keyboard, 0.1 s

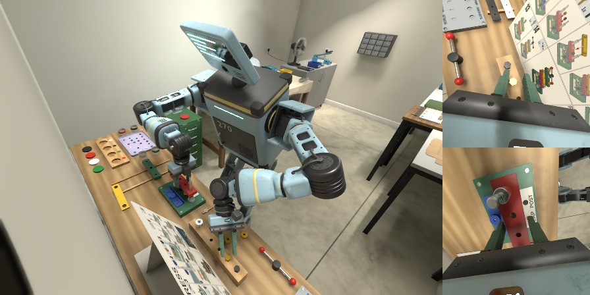R -139 672 672, -2 100 0, 76 1 65, 47. L 57 670 360, 12 76 -63, -98 0 -19, 29. Base. Camera 761, 3 58 82, 100 -5 0

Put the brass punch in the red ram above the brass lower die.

R> r13 L> f7 w1
